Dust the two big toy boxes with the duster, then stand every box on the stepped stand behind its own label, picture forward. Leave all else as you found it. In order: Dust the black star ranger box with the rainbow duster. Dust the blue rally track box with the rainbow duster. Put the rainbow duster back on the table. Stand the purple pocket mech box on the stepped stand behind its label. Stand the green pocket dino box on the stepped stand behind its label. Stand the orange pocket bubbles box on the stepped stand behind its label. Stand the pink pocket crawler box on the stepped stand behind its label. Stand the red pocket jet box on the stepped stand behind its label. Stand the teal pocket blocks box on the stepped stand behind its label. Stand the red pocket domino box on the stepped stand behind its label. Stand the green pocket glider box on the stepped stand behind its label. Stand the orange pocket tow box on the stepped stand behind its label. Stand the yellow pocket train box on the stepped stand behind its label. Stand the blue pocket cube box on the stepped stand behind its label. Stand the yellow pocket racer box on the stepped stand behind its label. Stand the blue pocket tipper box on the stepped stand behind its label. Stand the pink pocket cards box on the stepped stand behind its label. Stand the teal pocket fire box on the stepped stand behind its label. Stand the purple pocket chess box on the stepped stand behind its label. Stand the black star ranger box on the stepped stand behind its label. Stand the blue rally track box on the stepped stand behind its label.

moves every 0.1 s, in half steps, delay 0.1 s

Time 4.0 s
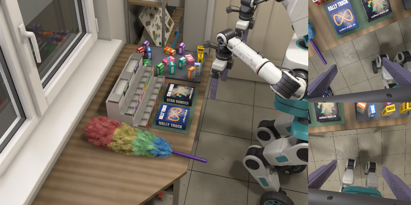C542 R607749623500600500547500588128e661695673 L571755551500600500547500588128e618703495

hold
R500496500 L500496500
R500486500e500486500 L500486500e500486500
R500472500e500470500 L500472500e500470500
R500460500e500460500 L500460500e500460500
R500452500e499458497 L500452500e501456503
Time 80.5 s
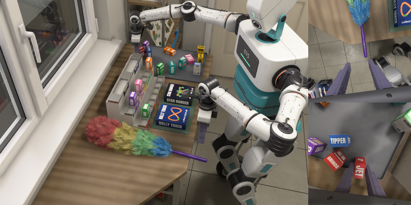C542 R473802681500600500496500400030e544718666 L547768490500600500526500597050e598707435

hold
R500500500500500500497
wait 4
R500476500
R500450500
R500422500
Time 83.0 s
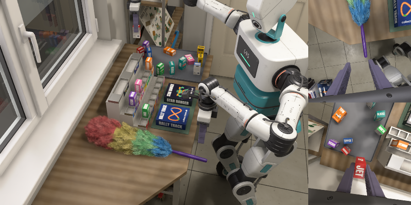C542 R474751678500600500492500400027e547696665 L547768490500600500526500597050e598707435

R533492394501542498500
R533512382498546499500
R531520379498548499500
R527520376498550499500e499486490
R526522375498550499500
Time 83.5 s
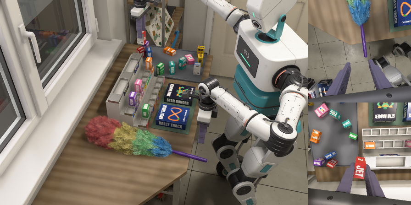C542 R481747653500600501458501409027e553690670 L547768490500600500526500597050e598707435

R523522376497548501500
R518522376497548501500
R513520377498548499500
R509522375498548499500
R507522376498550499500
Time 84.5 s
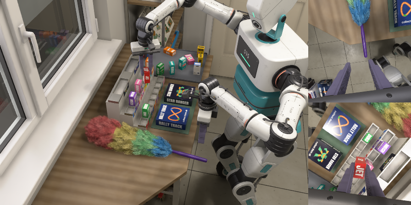C542 R488759582500600501401500483027e538684636 L547768490500600500526500597050e598707435

R484534383500546500500
R486558398500540500500
R489584421499530502500
R492600455499518502500
R494604483499508502500
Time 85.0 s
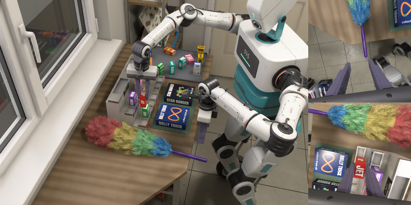C542 R485770554501600500402501519027e534695608 L547768490500600500526500597050e598707435

R497586498
R499558502
R499528502
hold
hold
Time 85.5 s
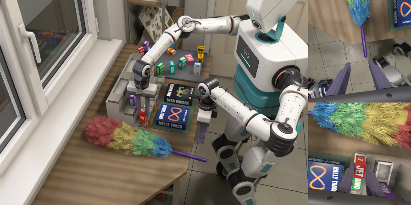C542 R484792550500600500403500525027e533706604 L547768490500600500526500597050e598707435

hold
hold
R500508500
R499516502
R499518502
R500516500
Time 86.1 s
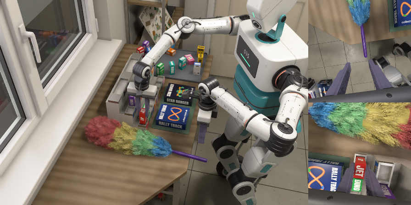C542 R484794550500600500403500525027e533707604 L547768490500600500526500597050e598707435

R500518500
R500516500
R500508500
R500502500
hold
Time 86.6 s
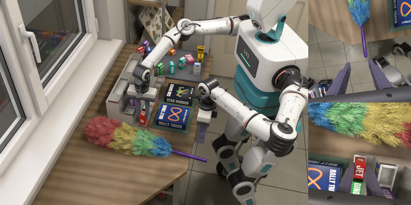C542 R484798550500600500403500525027e533709604 L547768490500600500526500597050e598707435

hold
R500500500500500500511
hold
hold
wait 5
R500478500
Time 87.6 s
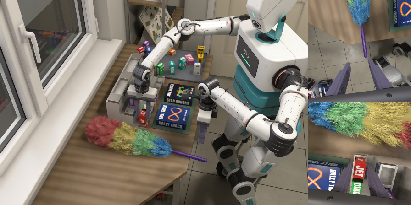C542 R484798550500600500403500525038e533709604 L547768490500600500526500597050e598707435

R500454500
R502440508
R508440521500498500500
R519456553500494500500
R531478581500490500500e503446593
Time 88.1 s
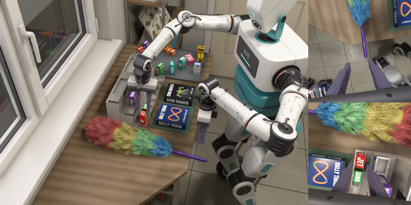C542 R485785554500600500403500524038e533701608 L547768490500600500526500597050e598707435

R537494601501490498500
R542500609501488498500
R543504612501488498500
R543504612501488498500
R543504612501488498500
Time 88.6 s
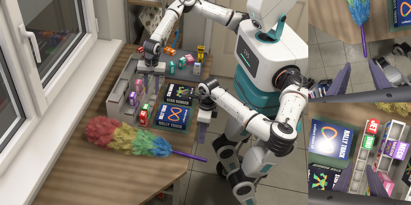C542 R496784582499600500401499514038e536690637 L547768490500600500526500597050e598707435

R542504609501488498500e543508607
R542504609501486498500e548530610
R541504611501486498500e556542608
R542504613501488498500e567550603
R540504612501488498500e576548595
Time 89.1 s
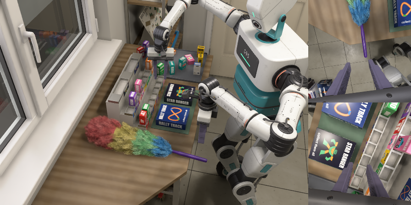C542 R507785613499600499400499501038e549694668 L547768490500600500526500597050e598707435

R541504611501488498500
R541504611501488498500e589548574
R541504611503488499500
R541504611503490499500
R536506596501490498500
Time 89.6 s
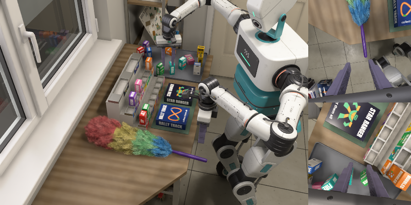C542 R518786644500600500401499489038e573708690 L547768490500600500526500597050e598707435

R528510577501492498500
R518522548503496499500
R509532524503498499500
R502522508
hold
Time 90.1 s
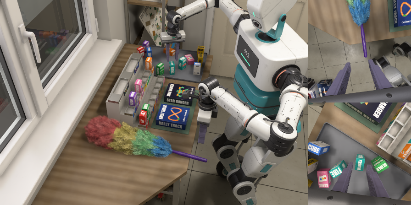C542 R524791658500600500401500484038e588715697 L547768490500600500526500597050e598707435

hold
hold
R501514498500500500496
R501528498
R498538499
R498542499
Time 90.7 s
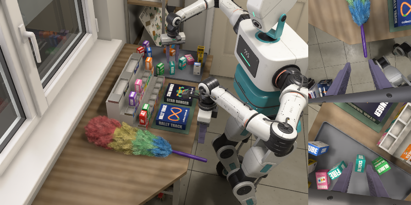C542 R524794658500600500401500484038e587715696 L547768490500600500526500597050e598707435

R500536500
R500526500
R501514498
hold
R500500500
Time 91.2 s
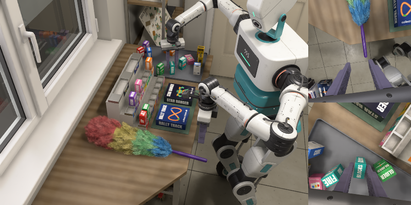C542 R524802658500600500401500484034e585715696 L547768490500600500526500597050e598707435

hold
R500500500500500500497
R500500500500498500496
hold
hold
hold
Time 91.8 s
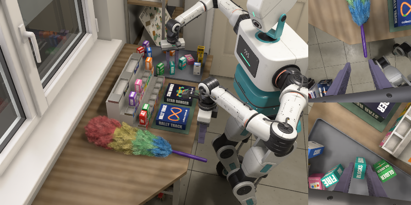C542 R524802658500600500401500483030e585715696 L547768490500600500526500597050e598707435

R500500500500502500497
hold
R500500500500500500497
hold
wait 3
R500476500
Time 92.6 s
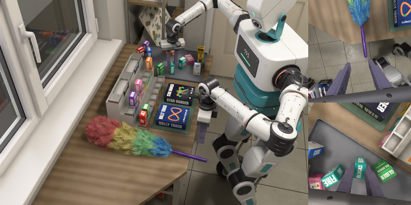C542 R524802658500600500401500484027e585715696 L547768490500600500526500597050e598707435

R500448500
R500424500
R500412500
R500422500
R500446500
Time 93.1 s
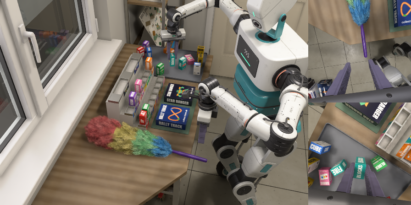C542 R523785658500600500401500484027e588715697 L547768490500600500526500597050e598707435

R500474500
R500492500
hold
hold
R497480486500480500500
R493458473500456500500
